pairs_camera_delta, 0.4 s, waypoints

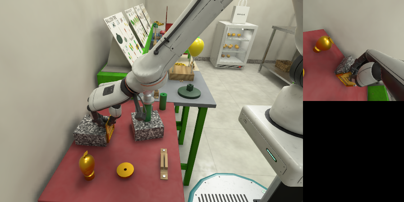R -166 79 654, -12 60 79, -99 -10 -7, 0, tips 22 57 177, 34 77 178, 10 76 178, -14 61 80, -31 59 73. Base. Camera 506, 4 -85 -52

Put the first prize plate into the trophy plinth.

position x=-1 y=+7 z=+4 rotation rx=+0.0 ry=+0.0 rz=+0.1 thumb thumb_x=+1 thumb_y=+14 thumb_z=-5 index index_x=-1 index_y=-6 index_z=-1 middle middle_x=-1 middle_y=-7 middle_z=-3 ring ring_x=+0 ring_y=+0 ring_z=+0 little little_x=+1 little_y=+0 little_z=+1 | base forward=+0 left=+0 turn_left=+0.0
